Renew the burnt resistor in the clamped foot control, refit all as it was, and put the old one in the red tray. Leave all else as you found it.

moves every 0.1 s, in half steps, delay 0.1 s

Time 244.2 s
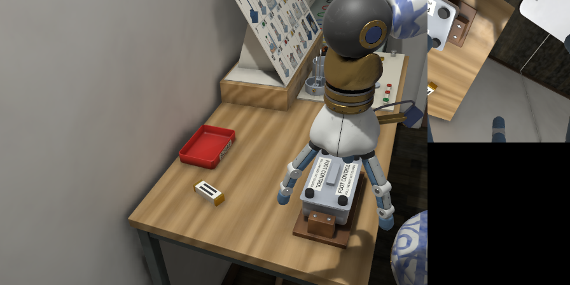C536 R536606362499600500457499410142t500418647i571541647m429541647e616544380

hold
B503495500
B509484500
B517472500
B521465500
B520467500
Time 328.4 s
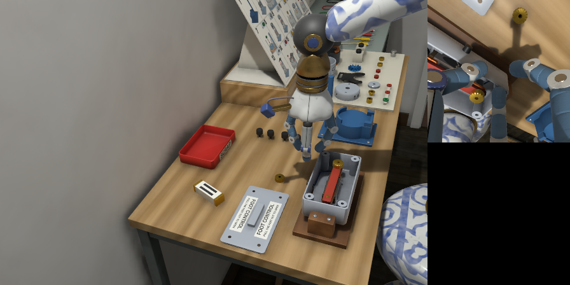C536 R540633422498600500546501589029t500477647i519511646m480512646e616543403

R536492488498588500500
R536496486498586500500
R536496488498586498500
R533498489498578498500
R526500492500562498500
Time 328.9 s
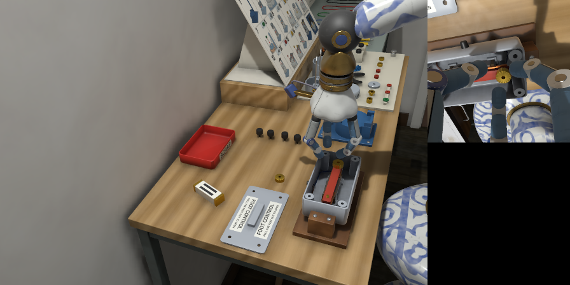C536 R550631418499600499597502526029t500477647i519511646m480512646e627544402

R516498493500540500500
R507500497500516500500
R500500500500504500500
hold
hold
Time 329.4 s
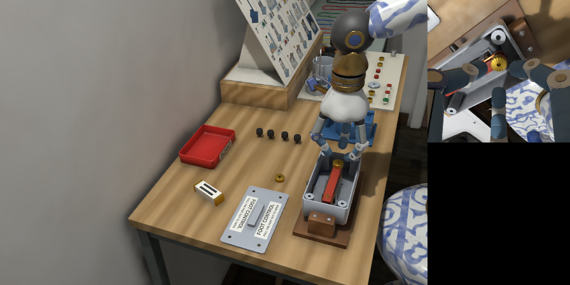C536 R553632417498600500600502501029t500477647i519511646m480512646e629544402

hold
R500498500
R502498500500502500500
R502496500500504500500e501500486
R500496500500504502500e498500473
R500498500500506502500e496500470
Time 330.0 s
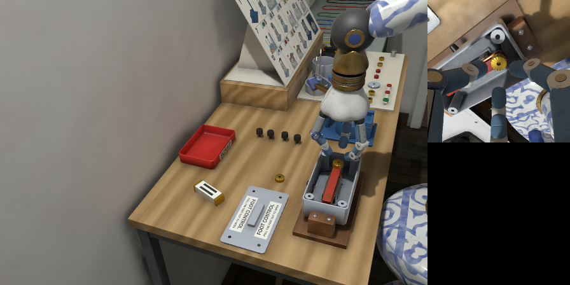C536 R553631417498600500600502499029t500477647i519511646m480512646e629544399

R500500500500506500500e492500472
R500502500500506498500e490502473
Re489502475
R500502500500504500500
R500502500e492500488
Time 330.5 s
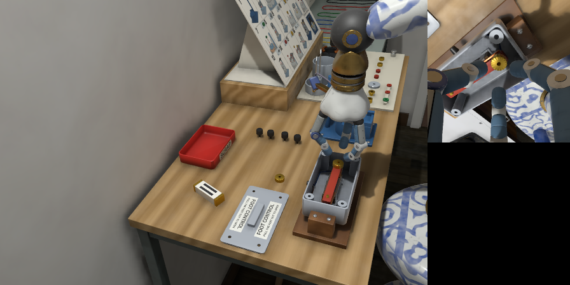C536 R553631417498600500600502494029t500477647i519511646m480512646e627544392

R500502502e494500490
Re497500497
R500500500
hold
hold
R500508500500508500500t500501500i499500500
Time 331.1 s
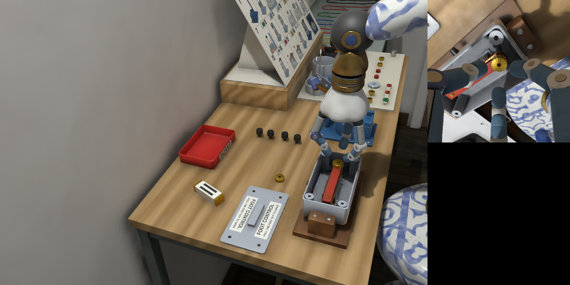C536 R553632417498600500600502493029t500477647i519511646m480512646e626544391

R500518500500514498500t500504498i495497498m504497498
R500520500500514498500t500502500i498499500m501499500
R500518500500512500500t500501500i499499500m501499500
R502520500500508500500t500503499i496497498m504498498
R502522500t500499500i501500500m499500500
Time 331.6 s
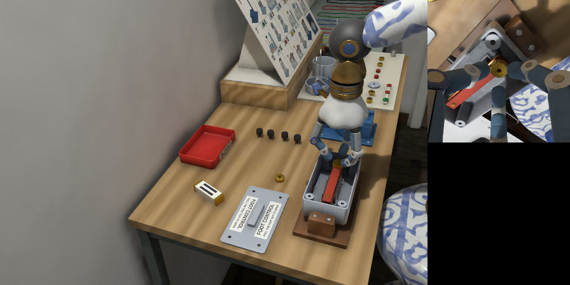C536 R553636417499600500598501483024t500480646i517510646m482510646e624544392

R500514500t500502499i497498499m503498499
Rt500505499i494497498m506497498
Rt500506498i492496497m507496497
Rt500504499i494497498m504498499
Ri495497498
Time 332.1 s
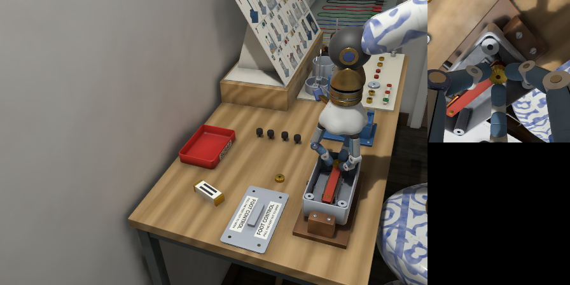C536 R553639417499600500598501482016t500483645i514508645m486508645e624544393

Rt500506498i492495496m506497498
Rm507496497
Rt500507497i490494495
R500500500500496500500t500508497i489493495m508495496
R500502500500470500500t500504498i494496497m503498498
R500502500500438500500t500503499i496497498m502499499
R498502500500416500500
R498502500500400500500
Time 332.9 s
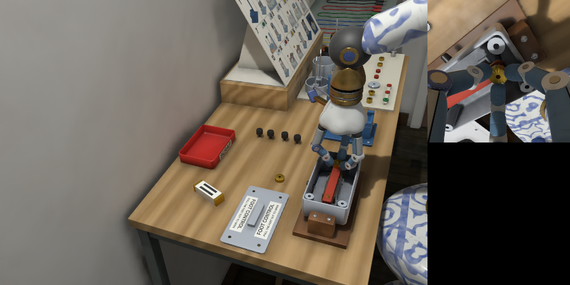C536 R553639418499600500599501513017t500483646i513508645m485507645e624544394

R500502500500394500500m504500499
R500502500500394500500
R500500500500396500500
R500502500500392500500
R500502500500394500500
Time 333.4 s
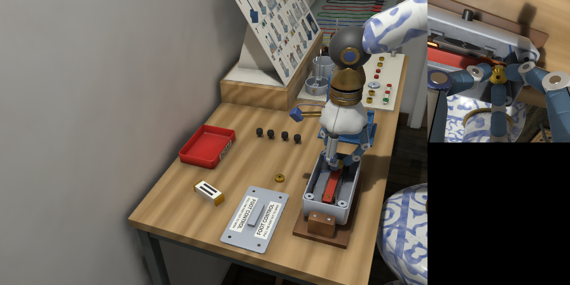C536 R553639418499600500543500590017t500483646i513509645m486508645e625544395

R500502500500396500500
R500502500500396500500i497495498
R500502500500396498500
R500502500500396498500
R500502500500394500500
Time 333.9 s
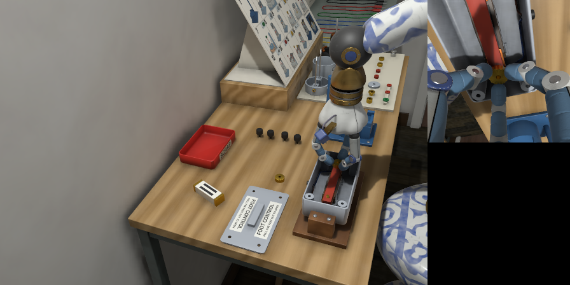C536 R553639417499600500448499585017t500483646i514508645m486508645e625544397

R500502500500394500500
R500502500500394500500
R500502500500394500500
R500502500500394500500t500504498i495495497m506498498
R500502500500396498500
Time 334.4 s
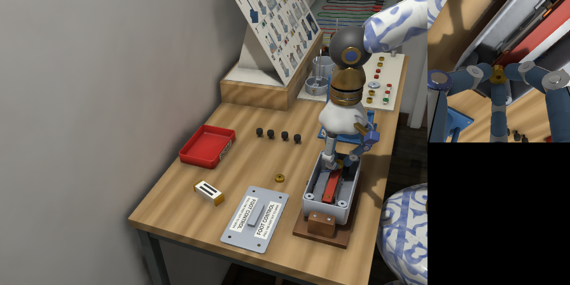C536 R553639417498600500400498502017t500483646i514508645m486508645e626544399

R500502500502396498500
R500502500502396500500
R502502500500394500500
R500502502500394500500
R500502502500396500500
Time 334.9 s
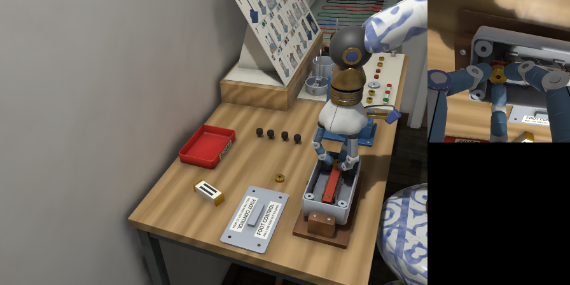C536 R553639417499600500444499417016t500483645i514508645m486508645e626544401

R500502500500396500500
R500502500502396498500
R500502502502394500500
R500502502500394500500
R500502502500394500500
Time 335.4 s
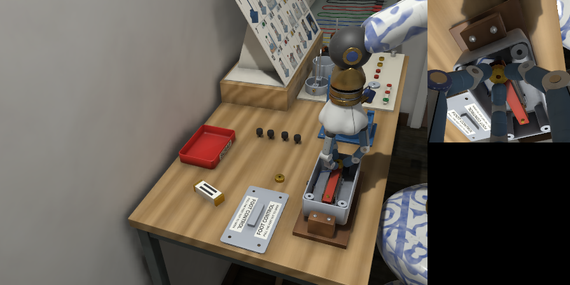C536 R553638417499600500540500408016t500483645i514508645m487508645e626544402

R500502502500396500500t500505498i494495497m505497498
R500502500502408500500
R500502500502426500500
R500502502500456500500
Rt500503499i496497498m503499498
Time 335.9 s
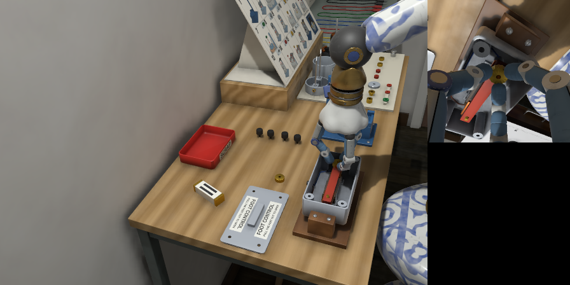C536 R553638417499600500594501467016t500483645i514508645m486508645e627544404

hold
hold
Rt500502499i498498499m502499499
R500502500500506500500t500501500i500499500m500500501
R500500500500534500500t500499500i501500500
R500496500500566500500
